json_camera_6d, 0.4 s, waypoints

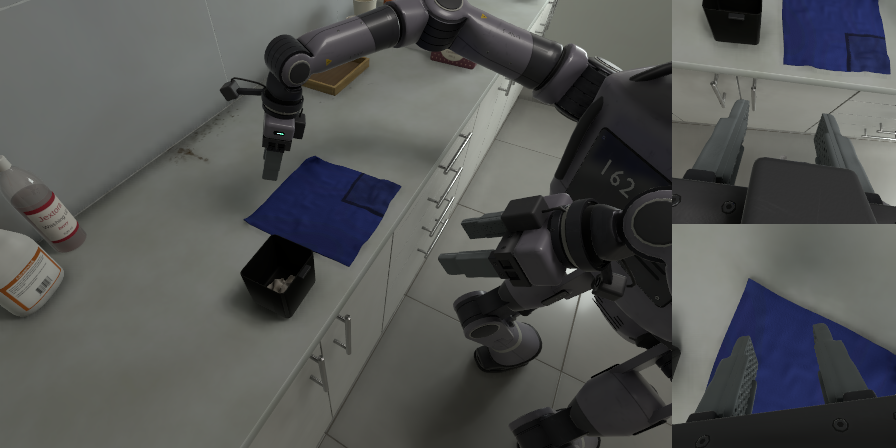R -126 -116 744, -26 65 71, -9 -75 65, 48. L 162 27 487, -57 12 82, 59 -64 50, 57. Camera 599, -4 -65 -76
{"right": {"position": [-0.126, -0.116, 0.744], "rotation": [-0.962, -0.107, -0.252, -0.088, -0.751, 0.655], "gripper": 0.048}, "left": {"position": [0.162, 0.027, 0.487], "rotation": [-0.577, -0.762, -0.293, 0.587, -0.637, 0.500], "gripper": 0.057}}

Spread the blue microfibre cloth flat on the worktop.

{"right": {"position": [-0.134, -0.070, 0.764], "rotation": [-0.927, -0.098, -0.363, -0.174, -0.743, 0.646], "gripper": 0.040}, "left": {"position": [0.162, 0.027, 0.487], "rotation": [-0.577, -0.762, -0.293, 0.587, -0.637, 0.499], "gripper": 0.057}}
